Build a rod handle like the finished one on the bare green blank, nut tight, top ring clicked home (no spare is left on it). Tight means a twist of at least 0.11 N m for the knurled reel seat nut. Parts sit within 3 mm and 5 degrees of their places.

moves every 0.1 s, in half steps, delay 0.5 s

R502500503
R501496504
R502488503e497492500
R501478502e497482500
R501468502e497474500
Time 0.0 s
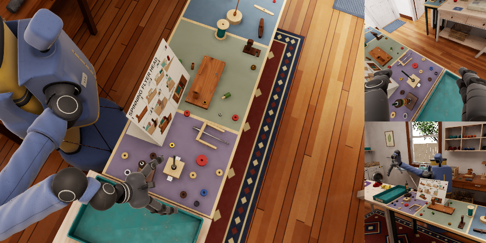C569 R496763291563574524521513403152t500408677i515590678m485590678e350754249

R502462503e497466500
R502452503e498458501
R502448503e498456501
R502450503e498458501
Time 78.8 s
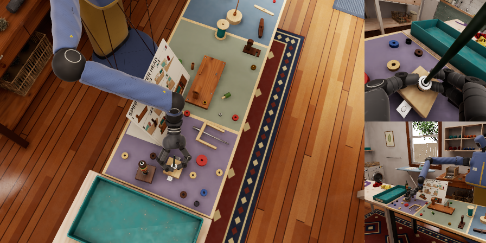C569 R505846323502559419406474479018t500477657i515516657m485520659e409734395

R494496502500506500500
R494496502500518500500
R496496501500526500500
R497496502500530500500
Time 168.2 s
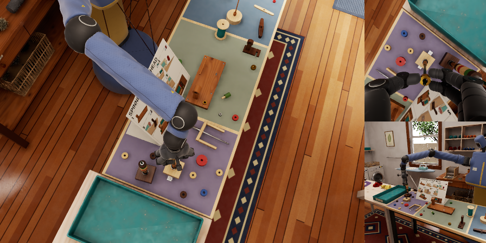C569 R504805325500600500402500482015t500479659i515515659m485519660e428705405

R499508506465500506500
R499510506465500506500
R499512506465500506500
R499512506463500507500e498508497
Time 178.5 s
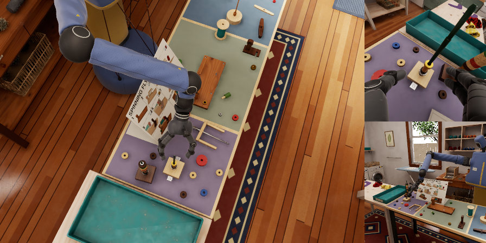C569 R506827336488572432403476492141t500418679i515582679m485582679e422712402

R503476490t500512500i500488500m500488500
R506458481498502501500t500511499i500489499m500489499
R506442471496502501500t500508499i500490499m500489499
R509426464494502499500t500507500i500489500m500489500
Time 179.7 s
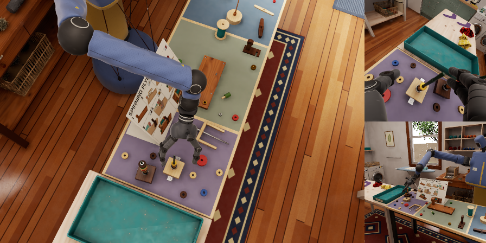C569 R510801321485568428403474495106t500431677i515560678m485559678e425702405

R553518427468512503500t500509500i500488500m500488500
R533552449474508504500t500512500i500488500m500488500e592604522
R510580480t500512500i500489500m500495500e535608494
R486596498t500512500i500495500m500495500e498592480
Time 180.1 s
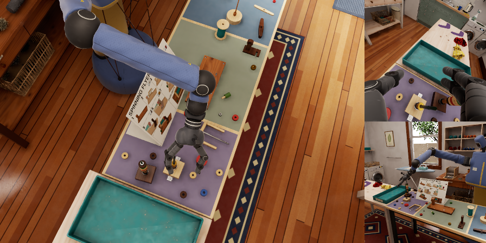C569 R517787306480560423404473503081t500442677i515546678m485545678e438702410

R477602506t500512500i500497500m500496500e494578482
R482600513t500512500
R485602513t500505499i500494499m500495499
R485600513500500500500t500503500i500499500m500499500e495582494
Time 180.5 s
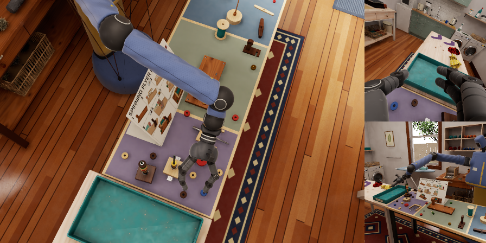C569 R524797294473547416405472514054t500455677i515531678m485532678e454720414

R482598513t500506499i500496499m500496499e495582494
R480590510t500513497i500492498m500491498e500570500
R484576509t500501500i500502500m500501500
R489556508t500496501m500504501
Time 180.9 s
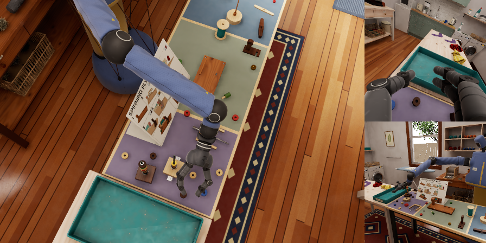C569 R521817295474547415405472514038t500468677i515528678m485528678e452733411

R495538506
R498520504
hold
hold
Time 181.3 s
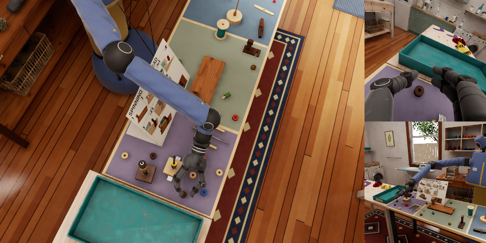C569 R517840296474547416405472514023t500477675i515522677m485522677e451746410

hold
hold
hold
R500498503
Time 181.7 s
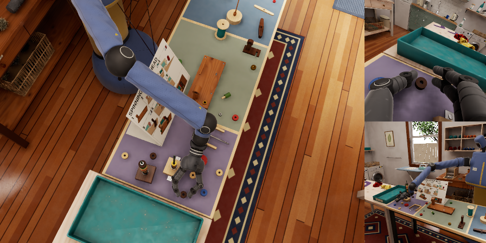C569 R516846297474547415405472514034t500471676i515528678m485527678e451750410

R500502503
R498506501
R498506501
R498506501
R498506504
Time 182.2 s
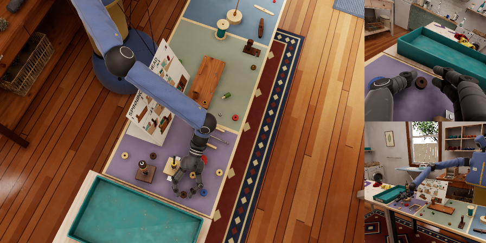C569 R516846297474547416405472514034t500471676i515528678m485527678e451750410

R498508504
R500508503
R501506504
R501506504
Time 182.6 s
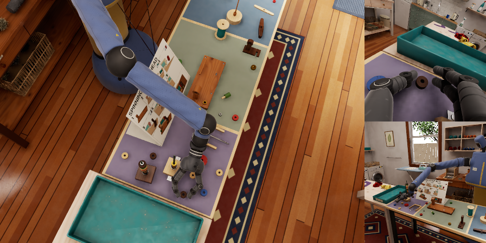C569 R516848296474547416405472514034t500471676i515528678m485527678e452752410

R498506504
R498494504
Rt500499501
hold
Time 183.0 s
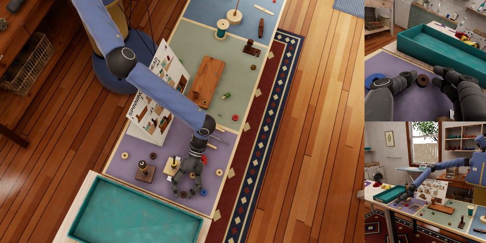C569 R516851296474547416405472514034t500471676i515528678m485527678e453754411

hold
hold
hold
R500498503t500499500
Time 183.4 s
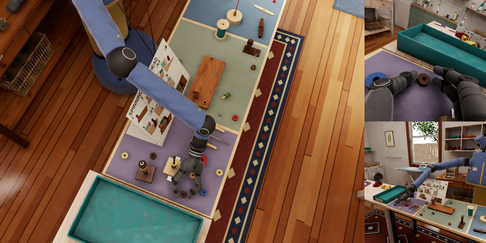C569 R516851296474547415405473514034t500471676i515528678m485527678e452754411

R500500503
hold
R498500504
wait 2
Rt500507500m500492501
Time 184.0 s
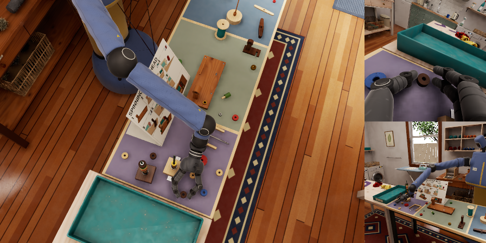C569 R516851296474547415405472514033t500471677i515528678m485527678e452754411

Rt500512500
Rm500491501
Rm500489499
Rm500487498
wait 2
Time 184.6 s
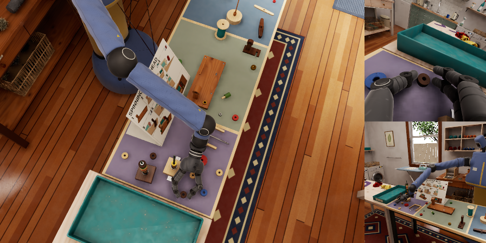C569 R516851297474547415405473514027t500476677i515528678m485524679e452754411

Rm500489497
hold
hold
R498482501
R502462499
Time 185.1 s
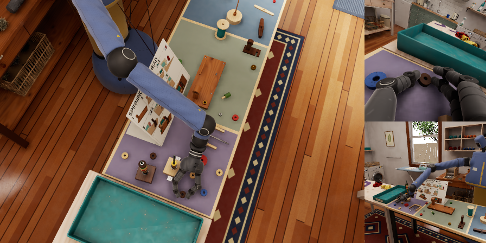C569 R516851297474547415405472514025t500478678i515528678m485524681e452754411

R511436492
R521422485
R532408472
R540406466
R540398466
R531396478
R507396503499496498500
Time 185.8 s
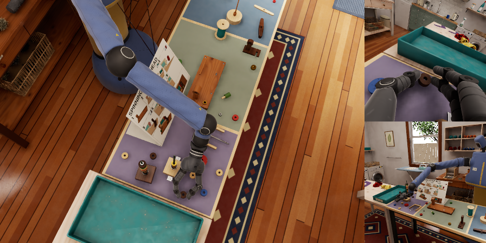C569 R518842295474547415405472514026t500477678i515528678m485524681e453748411

R484396526499492498500
R457410546500492500500
R448430562500492500500
R444442570500492500500
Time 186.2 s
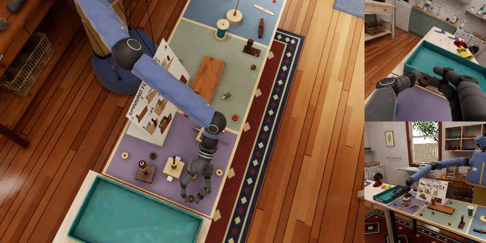C569 R527820287474547416405472514026t500477678i515528678m485524681e462742416

R439442576501492502500
R442446584501494502500
R451452592501496502500e441450493
R466468593501498502500e478438511
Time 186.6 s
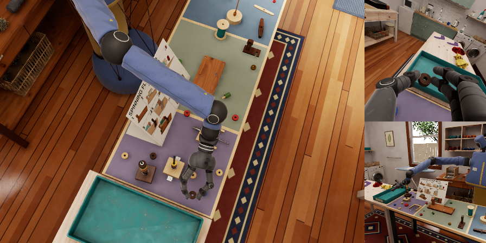C569 R522802293479547414404473509026t500477678i515528678m485524681e442722407

R480478588e510424527
R487486571e527434530
R491492549e525454524
R494498526e518484512
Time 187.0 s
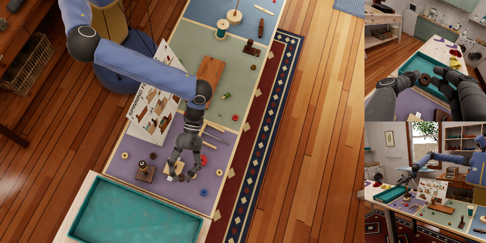C569 R510791310485547413404473502026t500477678i515528678m485524681e422709402

Re511504502
R498498504
hold
hold
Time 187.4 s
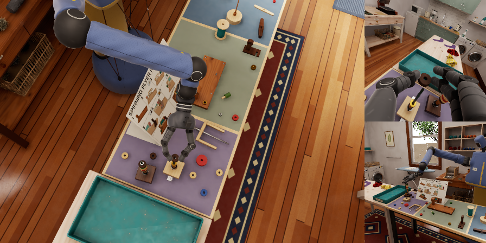C569 R505786327486546413404473501026t500477678i515528678m485524681e424693408

hold
R501496504
R502496506
hold
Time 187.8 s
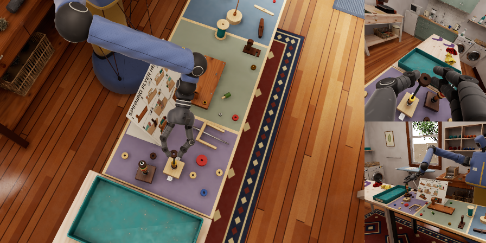C569 R505787328485547413404472502026t500477678i515528678m485524681e424693408

hold
hold
R499508498
R498518497
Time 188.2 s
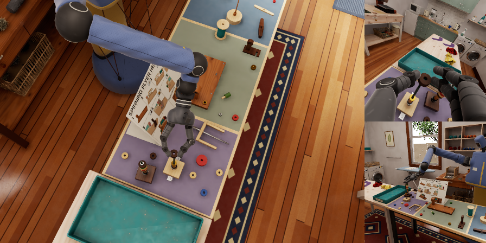C569 R505787328485547413404472502026t500477678i515528678m485524681e425693409

R499522498
R500520503
R500524503
R500530503e512520496
R498536504
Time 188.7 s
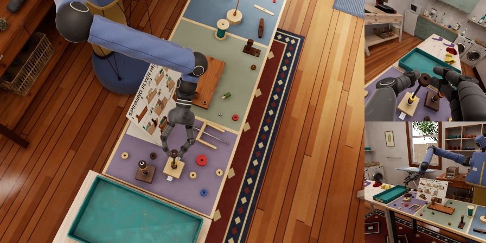C569 R505789328485547413404472502026t500477678i515528678m485524681e425694408

R499540506
R501546504
R500552503
R500564503
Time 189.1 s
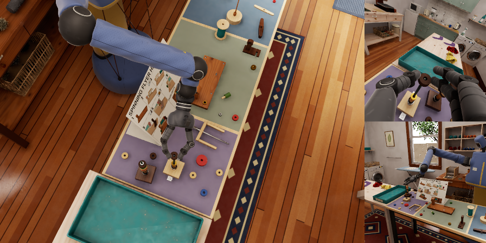C569 R505795327485547413404472502026t500477678i515528678m485524681e427697408

R500570503
R500562503
R500548503
R498532504
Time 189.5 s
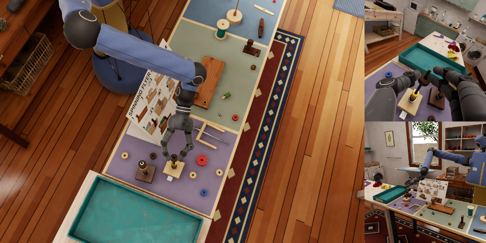C569 R505806327484547413404472502026t500477678i515528678m485523681e430703407

R498522504e510518500
hold
R500500503
hold
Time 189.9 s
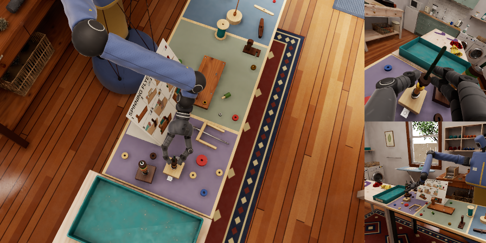C569 R505819327484547413404472502026t500477678i515528678m485523681e434711406

hold
hold
hold
hold
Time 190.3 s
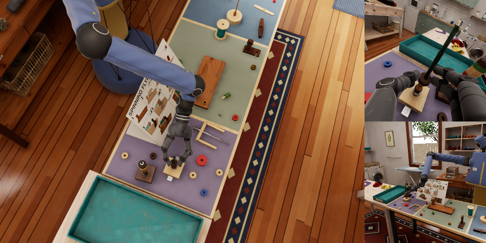C569 R505823328485547413404472502026t500477678i515528678m485523681e435713406

hold
hold
hold
Rt500505498m500491497
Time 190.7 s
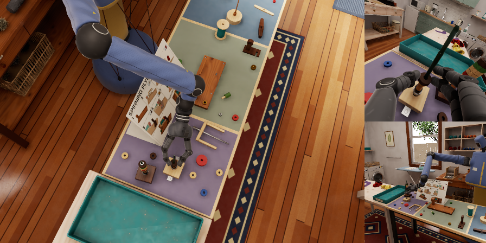C569 R505823328485547413404472502026t500477678i515528678m485523681e435713406

Rt500502499m500496499
Rt500499500m500501500
Rt500498500i500502500m500502500
Rt500497500i500504500m500503500
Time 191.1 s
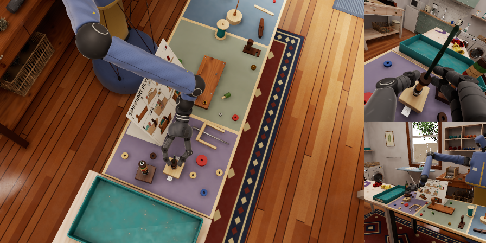C569 R505823328485547413404472502026t500477678i515528678m485523681e435713406

Rt500496500i500505500m500504500
Rt500490499i500511500m500511498
Ri500508501m500508498
Rt500495499i500503501m500504498
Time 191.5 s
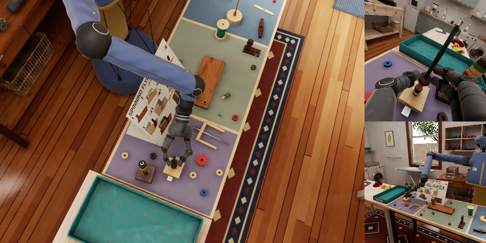C569 R505824328485547413404472502028t500476678i515528678m485525681e435713406

Ri500497500m500499498
Ri500494500
R502492513t500501500
R503490528
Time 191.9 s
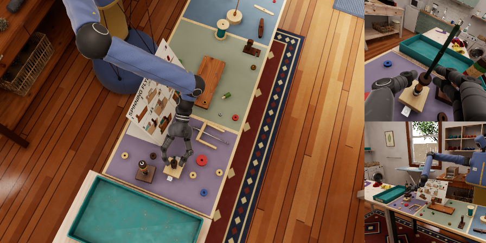C569 R505824328485547413404472502046t500467677i515537678m485533680e435713406

R508486549
R513484562
R532498558500494500500
R549520541500488500500
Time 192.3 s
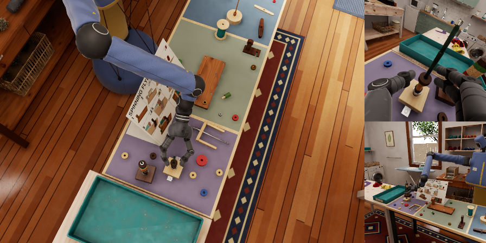C569 R505823328485547413404472502044t500466677i515533678m485532678e435713406

R563536509498484501500
R572540477500480500500
R580540464500478500500e506554491
R579536463499478498500e485576479
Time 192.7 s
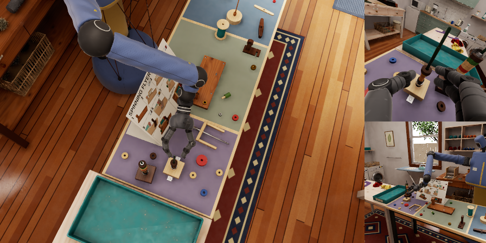C569 R509822339487547413404473500043t500467677i515532678m485532678e438711408

R580534464500478497500e471588474
R581530466500478497500e475584479
R584526466499478498500e497564492
R585522468499478498500e514544502
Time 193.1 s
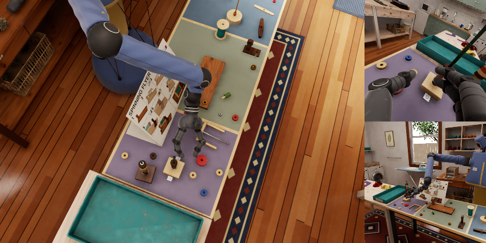C569 R525831336498547412405472487043t500467677i515532678m485532678e443719408

R577518474499480498500e515540504
R561516478499482498500e509534506
R539518486499486498500e510524507
R519518496
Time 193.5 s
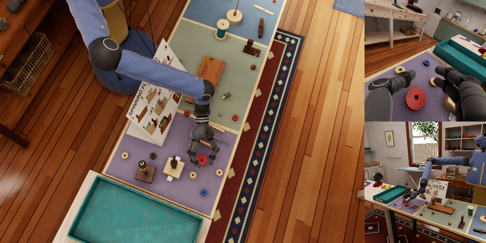C569 R544839329510548413408472474043t500467677i515532678m485532678e442735405

R507512500
hold
hold
R498494504
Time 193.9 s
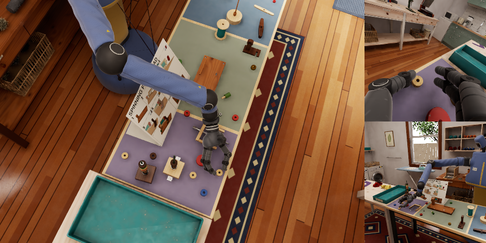C569 R557844323519548414411472464043t500467677i515532678m485532678e445741407

hold
hold
hold
hold
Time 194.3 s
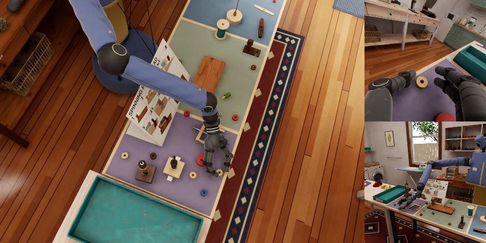C569 R558846323521547414411472463043t500467677i515532678m485532678e446742407

R498496501
R497496500
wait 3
R500498503t500501499
R501502502t500506498i500496499m500496499
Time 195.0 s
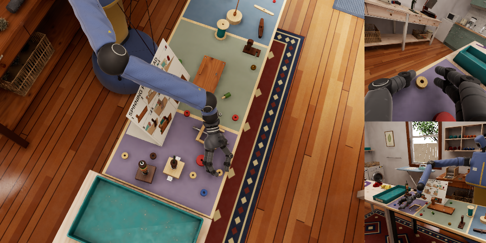C569 R558846323521547414411472463043t500467677i515532678m485532678e446742407

R501506502t500502500i500498500m500499500
R501506502t500503499i500497499m500498499
R500506503t500511497i500490498m500491498
R500506503t500499500i500499500m500501500
R500506503t500506499i500495499m500495500
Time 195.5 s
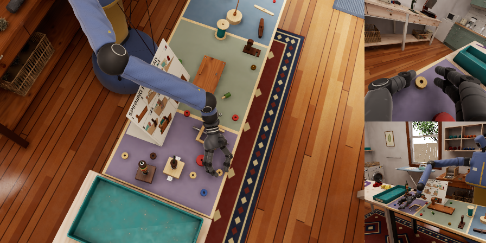C569 R558847323521547414411472463038t500470676i515531678m485531677e446742407

R500508503t500495502i500503501m500502502
R500508503
R498508501
R498506501
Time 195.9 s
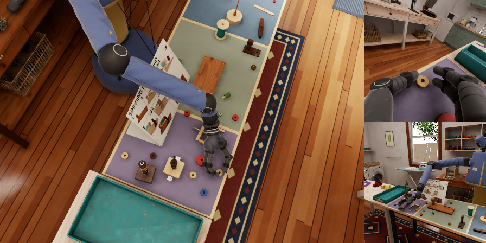C569 R558849323521547414411472463030t500474675i515526677m485527677e447744407

R500494503
R500494503t500497501
hold
hold
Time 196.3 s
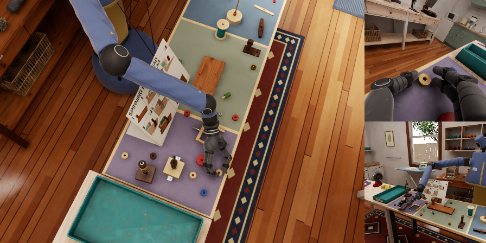C569 R559851323521547414411472463032t500473676i515527678m485528678e447745408

hold
hold
R497500502
R497502502
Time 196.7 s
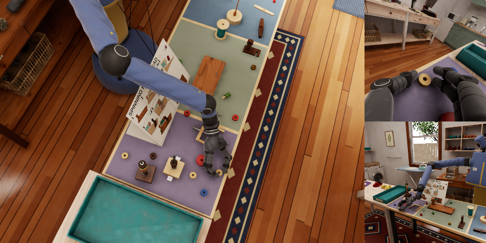C569 R559851323521547414411472463034t500471676i515528678m485528678e447745408

hold
R500502503500500500500
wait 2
Rm500491500
Rt500509500
Rt500511500m500491500
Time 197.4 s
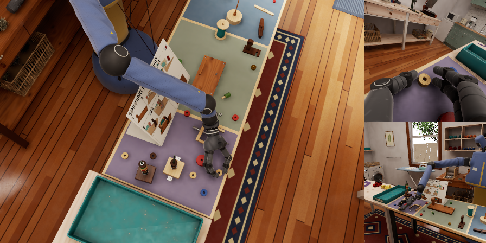C569 R559851323521547414411473463034t500471676i515528678m485528678e447745408

Rt500510500m500491499
Rm500489499
Rm500488498
hold
hold
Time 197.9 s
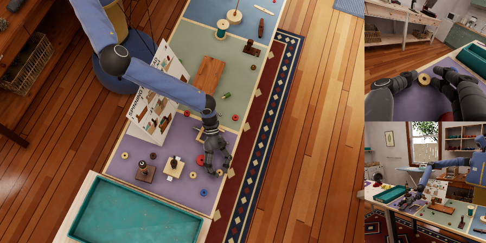C569 R559851323521547414411473463028t500474677i515528678m485522679e447745408

hold
R498484501
R497466502
R499440508
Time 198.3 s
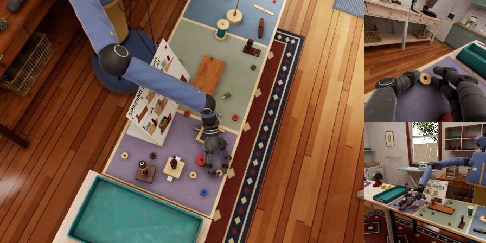C569 R559851323521547414411473463026t500477678i515528678m485523681e447745408

R500422517500502500500
R503404525500504500500
R503398532501506502500
R503396535500506500500
R503394535498506501500
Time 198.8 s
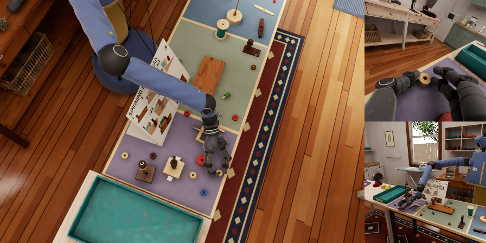C569 R558847323521547414411473463026t500476678i515528678m485523681e445741407

R503396535500506503500
R503394535500506500500
R493396535500508500500
R479398530498508501500
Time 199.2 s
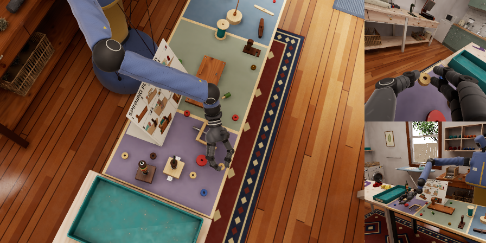C569 R559827328519547414410473465026t500476678i515528678m485523681e443731406

R456408522498510501500
R431424510501512502500e470458497
R413452496501514502500e464450499
R402474487498514501500e460446499
